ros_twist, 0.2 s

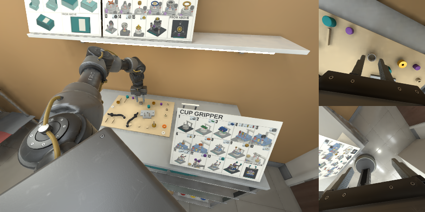R 528 -289 376, 0 0 -100, 0 -100 0, 110. L 499 625 46, 0 0 -100, 66 -75 0, 39. Base. Head 44 44. Camera 109 56 638, 52 49 -70, 69 -73 0

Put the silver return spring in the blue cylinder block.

right_twist: {linear: {x: 0.000, y: 0.000, z: 0.000}, angular: {x: 0.00, y: 0.00, z: 0.00}}
right_gripper: {position: 0.110}
left_twist: {linear: {x: 0.000, y: -0.002, z: -0.048}, angular: {x: 0.00, y: 0.00, z: 0.00}}
left_gripper: {position: 0.039}
cmd_vel: {linear: {x: 0.000, y: 0.000}, angular: {z: 0.00}}
head: {pan: 0.00, tilt: 0.00}
